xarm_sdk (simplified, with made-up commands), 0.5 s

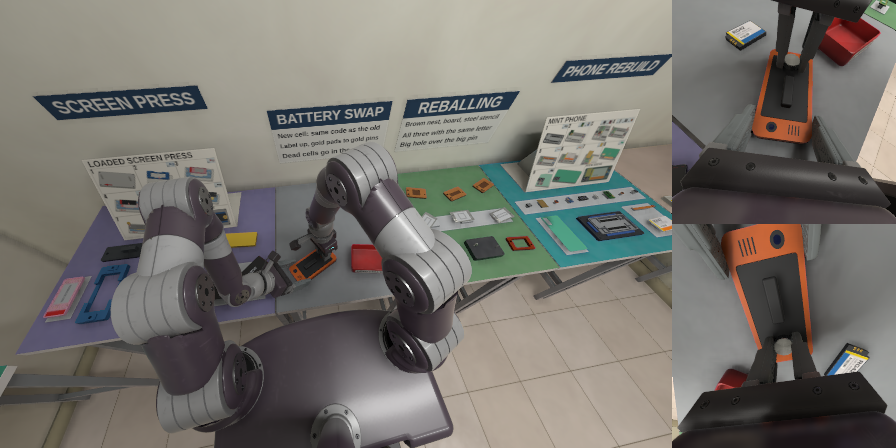R 387 -52 33, 1 0 -100, 89 45 1, 24. L 339 42 23, 35 -69 -64, -89 -45 0, 77. Base. Camera 13 -15 730, 57 -12 -81, -21 -98 0
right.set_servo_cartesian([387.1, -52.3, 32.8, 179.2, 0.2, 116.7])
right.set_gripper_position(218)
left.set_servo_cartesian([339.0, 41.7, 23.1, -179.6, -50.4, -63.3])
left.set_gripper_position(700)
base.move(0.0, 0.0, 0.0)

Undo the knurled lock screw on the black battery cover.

right.set_servo_cartesian([386.9, -52.3, 33.1, 179.7, 0.9, 178.0])
right.set_gripper_position(137)
left.set_servo_cartesian([339.5, 41.6, 23.3, -179.5, -50.4, -63.2])
left.set_gripper_position(607)
base.move(-0.1, 0.1, 0.0)
